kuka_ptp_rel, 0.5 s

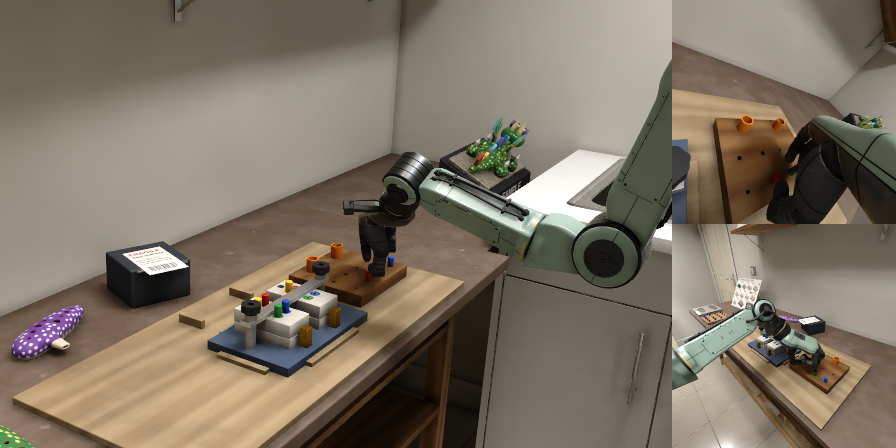R joints -20 10 94 -31 -76 50, 633 96 861, 8 -4 -100, 86 -50 9, 17, tips 22 31 129, 23 82 130, 8 52 89, -13 48 79. Torso joints 713. Base. Camera -459 1140 1477, 71 -62 -33, -64 -76 5

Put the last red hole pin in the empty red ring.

PTP_REL {A1 -0.19, A2 -0.34, A3 -2.36, A4 -0.92, A5 2.38, A6 1.68}
GRIP(11.0)
SET_thumb({thumb_x 0.1, thumb_y 3.8, thumb_z 0.0})
SET_index({index_x 0.4, index_y -5.5, index_z 0.1})
